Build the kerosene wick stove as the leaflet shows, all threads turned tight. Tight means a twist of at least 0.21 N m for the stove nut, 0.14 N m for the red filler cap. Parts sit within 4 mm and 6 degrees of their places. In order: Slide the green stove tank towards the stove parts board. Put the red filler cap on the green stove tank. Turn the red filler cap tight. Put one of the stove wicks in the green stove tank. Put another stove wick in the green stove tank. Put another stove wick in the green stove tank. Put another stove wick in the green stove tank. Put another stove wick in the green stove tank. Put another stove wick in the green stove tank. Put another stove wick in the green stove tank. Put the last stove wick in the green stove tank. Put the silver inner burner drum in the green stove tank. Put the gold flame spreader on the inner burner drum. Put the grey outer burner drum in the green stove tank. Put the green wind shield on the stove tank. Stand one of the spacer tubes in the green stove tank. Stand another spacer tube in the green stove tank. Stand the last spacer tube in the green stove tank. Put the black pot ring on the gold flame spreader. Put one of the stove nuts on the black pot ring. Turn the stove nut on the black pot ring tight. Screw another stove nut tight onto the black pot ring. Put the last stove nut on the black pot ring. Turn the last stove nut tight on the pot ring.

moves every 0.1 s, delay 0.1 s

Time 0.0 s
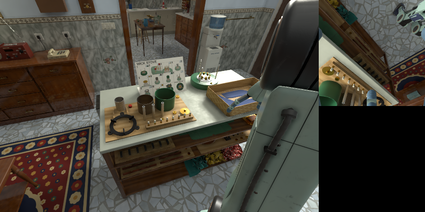C540 R596600356500600501422501438142t500418647i571541647m429541647e546513289 E461540

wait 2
B501498499
B501495498
B502492497
B502490497
B503488496
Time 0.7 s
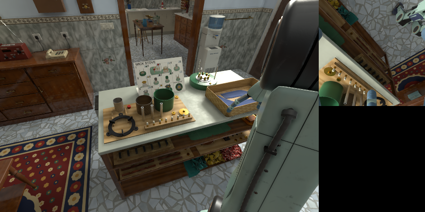C540 R596600356500600501422501438142t500418647i571541647m429541647e546513288 E461540

B503486495
B504484494
B504481493
B505479492
B505477491
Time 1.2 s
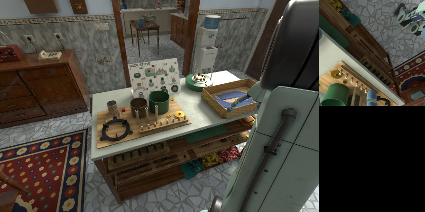C540 R596600356500600501422501438142t500418647i571541647m429541647e546513288 E461540

B505476491
B506473490
B507472490
B507470489
B507469488
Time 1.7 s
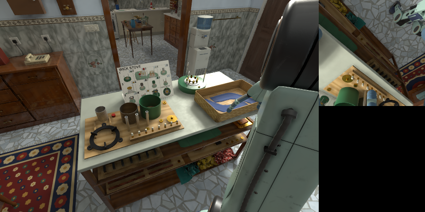C540 R596600356500600501422501438142t500418647i571541647m429541647e545513287 E461540

B507467488
B508466488
B508464487
B508464486
B508462486
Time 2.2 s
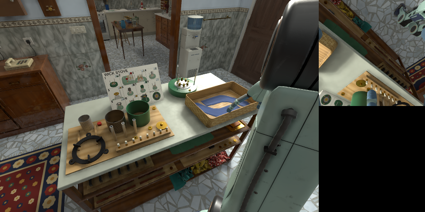C540 R596600356500600501422501438142t500418647i571541647m429541647e545513287 E461540

B509461486
B509461486
B509460485
B509460485
B509460485
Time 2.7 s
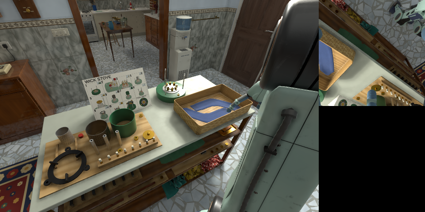C540 R596600356500600501422501438142t500418647i571541647m429541647e547513289 E461540

B509460485
B509460485
B509460485
B509460486
B508461486
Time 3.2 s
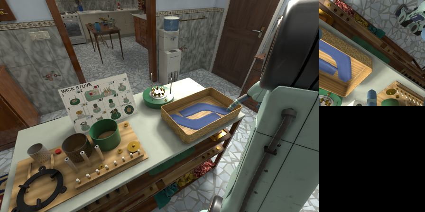C540 R596600356500600501422501438142t500418647i571541647m429541647e547513289 E461540

B508462486
B509462486
B509463486
B508464486
B507465487
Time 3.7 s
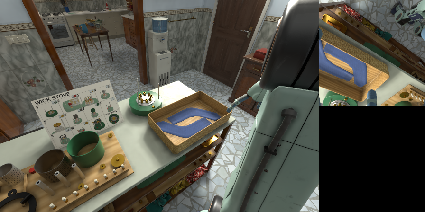C540 R596600356500600501422501438142t500418647i571541647m429541647e545513287 E461540

B507466488
B508467488
B507469489
B507471489
B506473490
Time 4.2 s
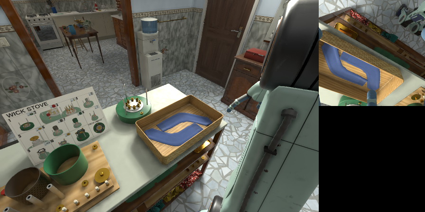C540 R596600356500600501422500438142t500418647i571541647m429541647e545513287 E461540

B506474490
B505476491
B505478492
B505481493
B504483494
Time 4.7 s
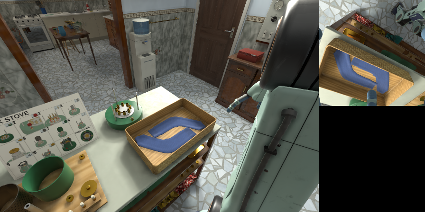C540 R596600356500600501422500438142t500418647i571541647m429541647e546513288 E461540

B503485494
B503487495
B503489496
B502491497
B501494498
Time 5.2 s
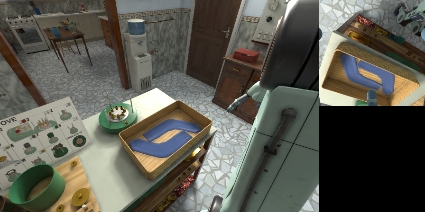C540 R596600356500600501422500438142t500418647i571541647m429541647e546513288 E461540

B501497499
hold
hold
hold
hold
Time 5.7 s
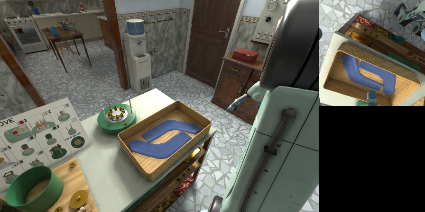C540 R596600356500600501422501438142t500418647i571541647m429541647e547513289 E461540

R492503500t500507500i494497500m506497500
R482507499t500512500i490494500m510494500
R469512498t500511500i490494500m510494500
R459516498t500509499i491495499m509495499
R450519498t500506500i491495500m509495500
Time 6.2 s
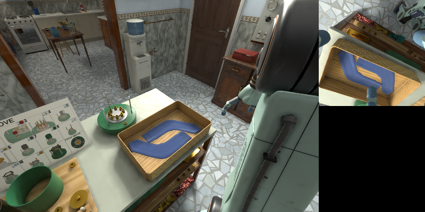C540 R583605355500600501422501438121t500431647i559534647m441534647e542512285 E461540

R444522497t500505500i490495500m510495500
R440523496t500506500i490494500m510494500
R441523496t500507500i490494500m510494500
R440523497t500508500i492495500m508495500
R440523497t500508500i496498500m504498500
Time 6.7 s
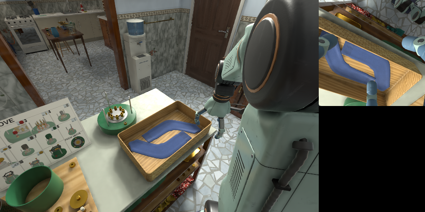C540 R552617354501600501422501438093t500441647i545526647m455526647e536511280 E461540

R440523497t500508500i497498500m503498500
R440524497500499501500t500501500i499499500m501499500
R440524497t500505500i487492498m513492498
R441523497t500501500i499500500m501500500
R440523497t500504500i501501500m499501500
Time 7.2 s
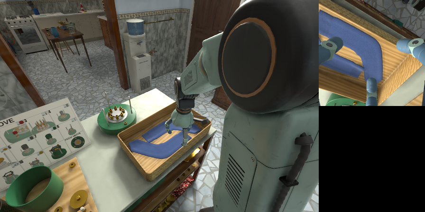C540 R519630352501600501422501437075t500449647i537521646m463521646e532512286 E461540

R439524498
R440524498t500502500
R439524498500500501500
R440524497
R442523498
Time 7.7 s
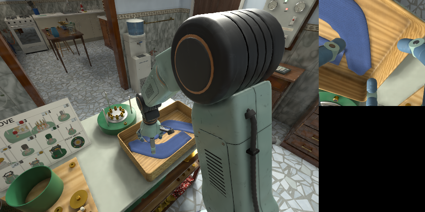C540 R487643350501600500422501437082t500450647i542524647m458524647e518519298 E461540

R448521498
R457518498
R470512499
R481508500
R491504500
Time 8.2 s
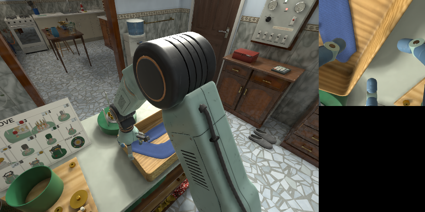C540 R467650349501600500422501437082t500451647i542524647m458524647e508525303 E461540

R497501501
hold
hold
R503507502
R505515504
R505523504
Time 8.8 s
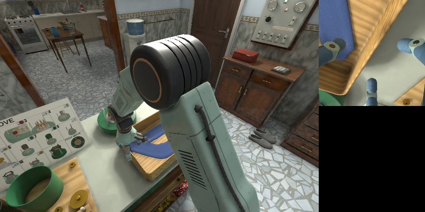C540 R466653350500600500422500437082t500451647i542524647m458524647e505528306 E461540

R503528502
R501524500
R500517500
R500508500
hold
